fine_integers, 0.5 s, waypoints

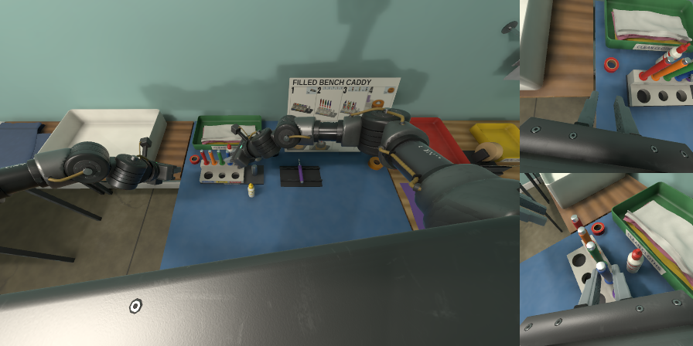R 564 45 94, 34 62 -70, 88 -48 0, 20. L 533 251 106, 53 -21 -82, -35 -94 1, 28. Camera 117 -9 703, 51 -7 -86, -14 -99 0
56361,4505,9393,-22253,-13213,-9275,1981,53283,25065,10582,28440,-5168,8956,2776

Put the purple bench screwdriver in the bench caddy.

55911,3788,10343,-22257,-13210,-9280,1981,53281,25070,10586,28442,-5166,8957,2776
